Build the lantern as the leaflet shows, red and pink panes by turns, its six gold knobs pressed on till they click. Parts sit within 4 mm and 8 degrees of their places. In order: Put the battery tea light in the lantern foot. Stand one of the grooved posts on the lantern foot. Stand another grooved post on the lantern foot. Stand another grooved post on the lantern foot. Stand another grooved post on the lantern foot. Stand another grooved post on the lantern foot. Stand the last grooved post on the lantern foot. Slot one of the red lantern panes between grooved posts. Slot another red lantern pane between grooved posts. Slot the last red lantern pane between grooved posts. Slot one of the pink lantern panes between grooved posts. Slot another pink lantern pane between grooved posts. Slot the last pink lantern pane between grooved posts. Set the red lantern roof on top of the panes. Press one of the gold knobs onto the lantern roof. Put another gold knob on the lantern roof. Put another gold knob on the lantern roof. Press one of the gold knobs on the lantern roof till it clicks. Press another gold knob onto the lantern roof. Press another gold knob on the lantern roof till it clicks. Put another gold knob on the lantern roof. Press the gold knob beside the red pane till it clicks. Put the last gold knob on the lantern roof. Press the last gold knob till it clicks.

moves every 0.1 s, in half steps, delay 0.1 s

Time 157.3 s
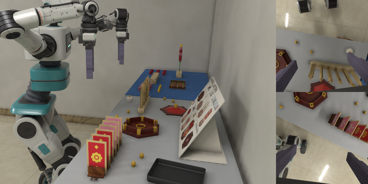C516 R449561528500600500512500401128e385510493 L475565635500600500488500599128e443514701

hold
B498500495
B494500483
B489500468
R497500497 B483501453
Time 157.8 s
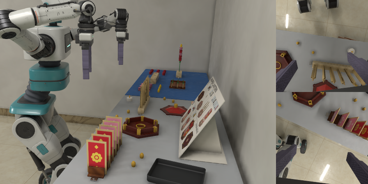C516 R444561526500600500509500400128e381510493 L474565631500600500491500600128e443514699

L499498496 B479501441
B477501434
R497500499 B476502431
B476502433
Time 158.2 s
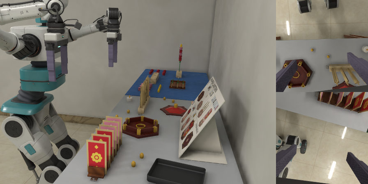C516 R416561512500600500491500400128e350510492 L464565611500600500509500600128e446514684

B478501438
B482501448
B487501461
B492500477
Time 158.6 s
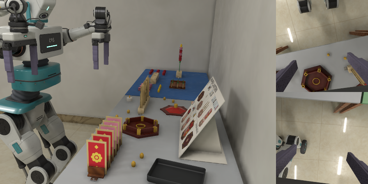C516 R388561505500600500475500403128e315510497 L452565594500600500525500597128e446514668

R504500500 L503502503 B499500491
R504500500 B509500498
B522500498
B535500494
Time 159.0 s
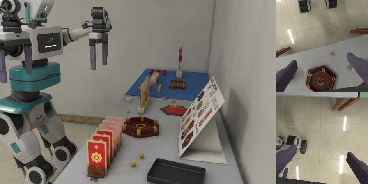C516 R382561504500600500471500404128e310510498 L450565591500600500530500596128e448514664

B547500492
B555499490
B560499489
B561499489
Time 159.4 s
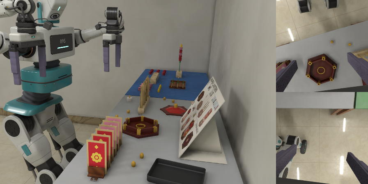C516 R401561496500600500468500405128e325510493 L471565581500600500532500595128e467514656

B560500490
B556500490
B548499491
B537499493
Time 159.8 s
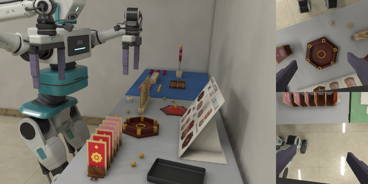C516 R420561488500600500465500406128e346510486 L492565570500600500535500594128e493515644

B525500496
B512500498
hold
L496498501
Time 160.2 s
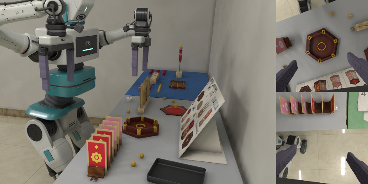C516 R429561483500600500464500407128e356510482 L502566564500600500536500593128e505515638

hold
hold
hold
hold
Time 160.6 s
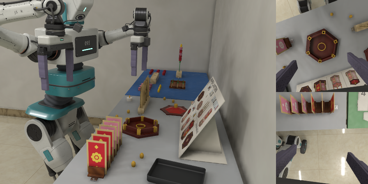C516 R428561483500600500464500407128e355510482 L501565565500600500536500593128e504515638

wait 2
R499502498
R498504494502500499500
R498508490503502497500
R497512488505502496500e491528493
R497516486505500496500e492536490
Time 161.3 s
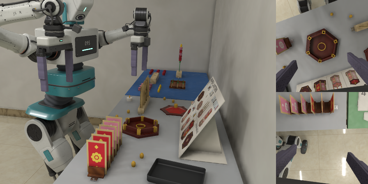C516 R428562482501600501463502407128e354512482 L502565565500600500536500593128e504515638

R499518486505498496500e494534491
R502522484505498496500e496536491
R506524487507496495500e501544487
R508528488507496495500e507544486
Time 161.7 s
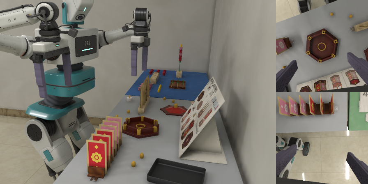C516 R428566478505600506464507407128e353519480 L502565565500600500536500593128e504515638

R513528489506494498500e513544484
R518528491504490499500e517544483
R523528493503488497500e523542482
R526526494502488499500e528536483
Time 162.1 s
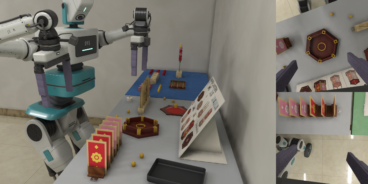C516 R431572476507599511470512406128e355529477 L502565565500600500536500593128e504515638

R526522496498486501500e533526480
R529518497496484501500e536520481
R531514496496484501500e537516485
R528512495494484502500e538512487
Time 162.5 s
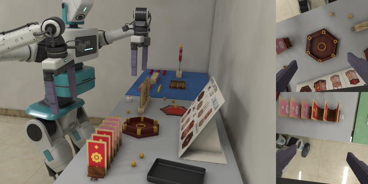C516 R437577475506599511480512403128e362535473 L502565565500600500536500593128e504514638

R527508493493486503500e534506489
R526502494492488501500e533498491 Le498496501
R521500494491488504500e528496495
R519496493491488504500e526492494 Le498498501
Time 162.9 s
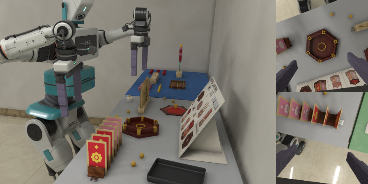C516 R443579474503600507490507401128e370537471 L502565565500600500536500593128e504514638

R515496494493492503500e520492496
R512496493494494500500e513494499
R507498495496496501500e510496498
R505498496498498501500e506496500
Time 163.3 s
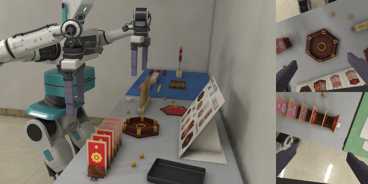C516 R446578472500600501497501400128e375535470 L502565565500600500536500593128e504514638

hold
hold
hold
hold
R512518493500504500460 L506496530500500500460
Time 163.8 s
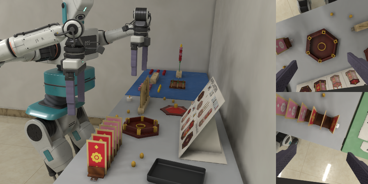C516 R447578472500600500498500400128e376535469 L502565565500600500536500593128e504514638

R528536484500508500460 L512492562500500500460
R542552477498510501460 L516492588500500500460e512496585
R551560471498512501500 L515498602500500500460e506490601
R552564469499514498460 L510506606501500502460e502498607
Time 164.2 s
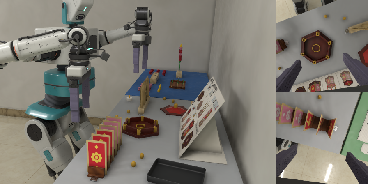C516 R452585469499600500493500400114e380535469 L504564576500600500536500593096e506514650

R550562469499514498460 L504516606
R542554475499512498460 L498528604
R531540481499508498467 L495538601
R517520489 L489546597
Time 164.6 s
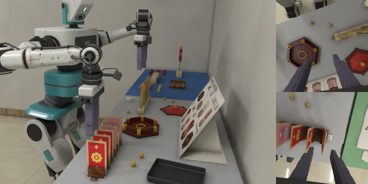C516 R463598462499600501483501401034e388537468 L505567599500600499536501593056e506516673

R505504496497502499500 L485554592502500499500
L482560589
L480564585
R501500502 L479564584e452532584
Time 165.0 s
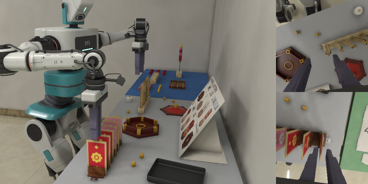C516 R465601461500600500481500402020e390538468 L503577617501600499536500593056e501525694

L479562584
L480562585
L480564585
L480564585
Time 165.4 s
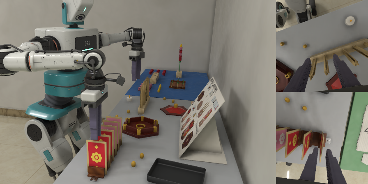C516 R465601461500600500481500402020e390538468 L498593638500600499536500593056e488533713

L479564584
L479564584
L480564585
L478562586
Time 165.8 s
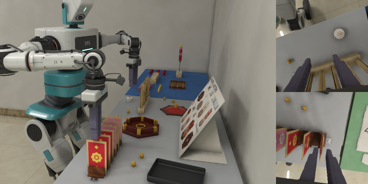C516 R465601461500600500481500402020e390538468 L493607657500600499536501593056e467539728

L481562581
L486556562
L490546540
L496526521
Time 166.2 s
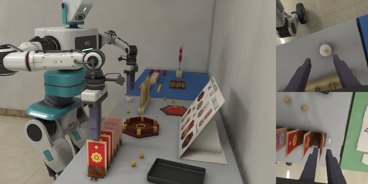C516 R465601461500600500481500402020e390538468 L489621673500600499536501593056e448538735

L499508507
hold
hold
L499526498
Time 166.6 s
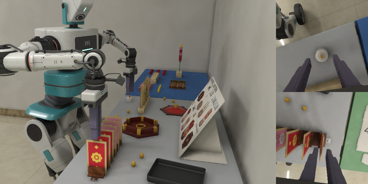C516 R465601461500600500481500402020e390538468 L489624676500600500536500593056e445538735

L499550498
L500552500
L500542500
L500524500
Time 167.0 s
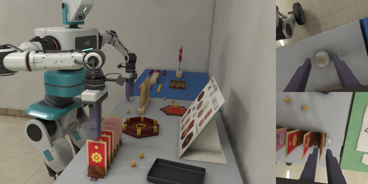C516 R465601461500600500481500402020e390538468 L488633676500600500536500593056e449538734

hold
L500500500
L500500500500500500495
hold
hold
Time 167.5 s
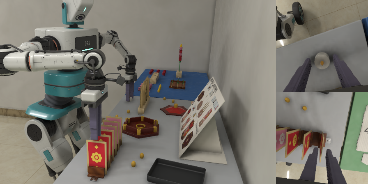C516 R465601461500600500481500402020e390538468 L488636676500600500536500593056e451538734

L500500500500500500495
hold
L500500500500500500495
hold
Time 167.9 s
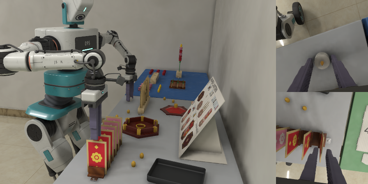C516 R465601461500600500481500402020e390538468 L488636676500600500536500593042e451538734

L500500500500500500495
hold
L500500500500500500495
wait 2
L500494500500500500505
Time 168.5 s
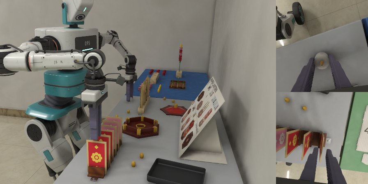C516 R465601461500600500481500402020e390538468 L488636676500600500536500593037e451538734

L501472497
L503446492
L511424478
L520410464
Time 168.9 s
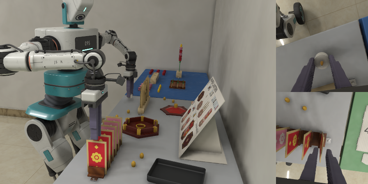C516 R465601461500600500481500402020e390538468 L489627675500600500536500593036e449537734

L523404456
L525402454
L524402452
L524404452
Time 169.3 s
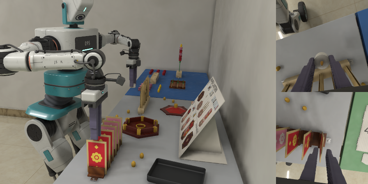C516 R465601461500600499481499402020e390538468 L494606665500600500536500593036e456538732

L525408445
L524412437
L524424424e593464437
L523436411
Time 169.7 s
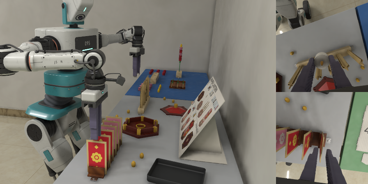C516 R465601461500600499481499402020e390538468 L499587653500600500536500593036e474537724

L521454401
L516474395
L513492392
L510508390
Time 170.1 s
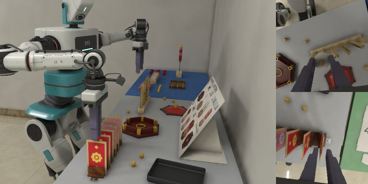C516 R465601461500600499481499402020e390538468 L503578634500600501536499593036e493528706

L508520391e551490402
L505528393e542494401
L505530393e534498402
L505532393e527502401
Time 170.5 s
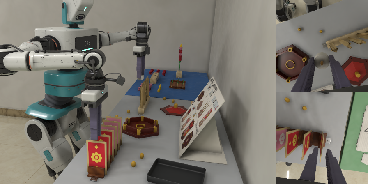C516 R465601461500600499481499402020e390538468 L504582608500600501536499593036e505526684

L505532395
L505534395
L505536395
L507544398
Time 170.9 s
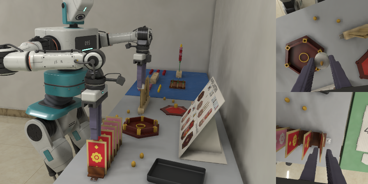C516 R465601461500600499481499402020e390538468 L505589584500600501536499593036e510527661

L507558409
L505574421e491534424
L505590442e492540447
L506598461e494546464
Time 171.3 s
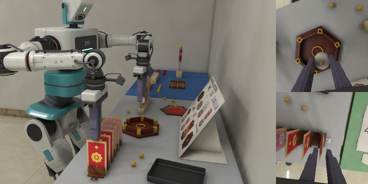C516 R465601461500600499481499402020e390538468 L505603565500600501536499593036e509533642

L504590479
L501572493
L503540501
L501514502500500500500
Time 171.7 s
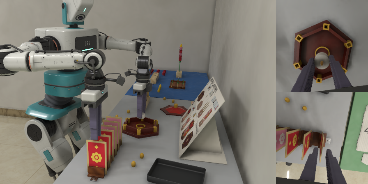C516 R465601461500600500481500402020e390538468 L506620561500600500536500593036e508542636

hold
hold
L500520500
L500540500
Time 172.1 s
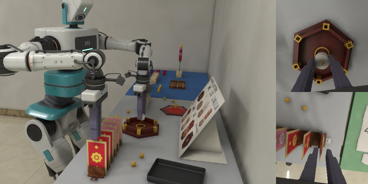C516 R465601461500600500481500402020e390538468 L506621561500600500536500593036e507543636

L499544503
L501536502
L500528500
L500520500
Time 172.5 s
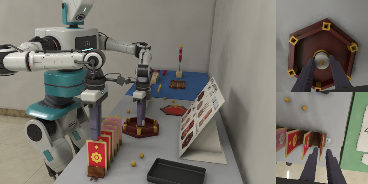C516 R465601461500600500481500402020e390538468 L506630562500600500536500593036e507548635

L498512501
L500504500
hold
hold
L500502500500500500516
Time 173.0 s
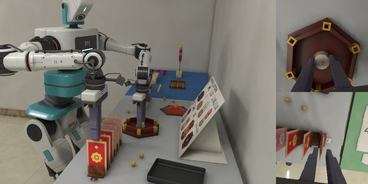C516 R465601461500600500481500402020e390538468 L506632562500600500536500593036e507550635

hold
hold
hold
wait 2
L500482500500502500500
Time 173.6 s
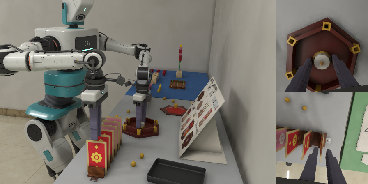C516 R465601461500600500481500402020e390538468 L506633562500600500536500593052e507550635

L500454500500506500500e504468500
L501430513500520500480
L502420538500538500500
R500500500 L503416557500548500500
